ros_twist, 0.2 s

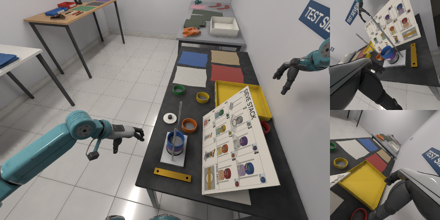R 601 -486 1081, 0 1 -100, 97 -24 -1, 91, tips 15 -6 124, 21 100 126, 4 99 125. L 404 149 918, 0 0 -100, -51 86 0, 96, tips 15 12 123, 21 -106 124, 4 -106 125. Base. Head 0 48. Camera 120 0 1448, 67 0 -74, 0 -100 0

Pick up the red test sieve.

right_twist: {linear: {x: -0.021, y: -0.096, z: -0.084}, angular: {x: -0.03, y: 0.00, z: -0.57}}
right_gripper: {position: 0.091}
right_thumb: {thumb_x: 0.000, thumb_y: 0.000, thumb_z: 0.000}
right_index: {index_x: 0.000, index_y: 0.000, index_z: 0.000}
right_middle: {middle_x: 0.000, middle_y: 0.000, middle_z: 0.000}
left_twist: {linear: {x: 0.000, y: 0.000, z: 0.000}, angular: {x: 0.00, y: 0.00, z: 0.00}}
left_gripper: {position: 0.096}
left_thumb: {thumb_x: 0.000, thumb_y: 0.000, thumb_z: 0.000}
left_index: {index_x: 0.000, index_y: 0.000, index_z: 0.000}
left_middle: {middle_x: 0.000, middle_y: 0.000, middle_z: 0.000}
cmd_vel: {linear: {x: 0.000, y: 0.000}, angular: {z: 0.00}}
head: {pan: 0.00, tilt: 0.00}
